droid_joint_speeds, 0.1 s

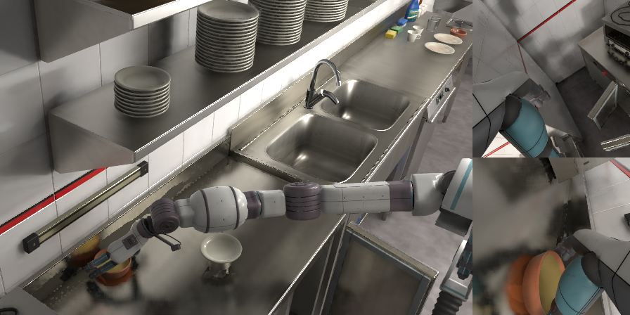R joints 91 62 -37 28 53 -40 -38, 723 -1062 24, -8 -57 -82, 98 -18 2, 119, tips 21 -23 147, 30 138 149, 6 139 149. L joints 155 -24 19 19 -17 -115 18, 778 -131 686, -17 0 -99, -99 0 17, 119, tips 21 14 152, 30 -130 154, 6 -130 154. Torso joints 399. Camera 1590 -178 1262, -73 -40 -55, -53 84 9

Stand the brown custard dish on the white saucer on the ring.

[0.00, 0.00, 0.00, 0.00, 0.00, 0.00, 0.00, 0.00, -0.001, 0.032, 0.013, 0.000, -0.032, 0.013, 0.000, -0.036, 0.013, 0.00, 0.00, 0.00, 0.00, 0.00, 0.00, 0.00, 0.00, 0.000, 0.000, 0.000, 0.000, 0.000, 0.000, 0.000, 0.000, 0.000, 0.000]
